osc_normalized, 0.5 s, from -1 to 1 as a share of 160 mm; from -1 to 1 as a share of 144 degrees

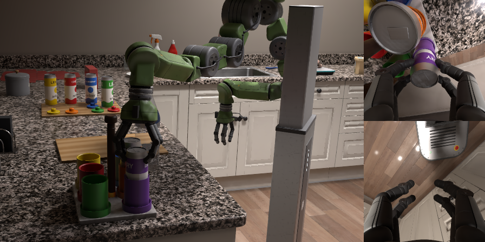R 246 -199 809, 0 0 -100, 12 99 0, 40, tips 18 -28 147, 18 28 146, -18 28 146, -18 -28 146. L 150 834 1065, -6 21 -98, -96 -27 0, 39, tips 19 28 146, 18 -27 145, -18 -28 146, -18 29 146. Base. Camera -397 1824 1471, 38 -89 -26, -92 -40 3

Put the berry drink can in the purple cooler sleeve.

[0.000, 0.000, 0.000, 0.000, 0.000, 0.000, 0.36, 0.000, 0.000, 0.000, 0.000, 0.000, 0.000, 0.000, 0.000, 0.000, 0.000, 0.000, 0.000, 0.000, 0.000, -0.008, 0.000, 0.000, 0.000, 0.10, 0.007, 0.161, 0.034, -0.019, -0.223, 0.064, -0.019, -0.219, 0.058, -0.019, 0.226, 0.065, 0.000, 0.000, 0.000]
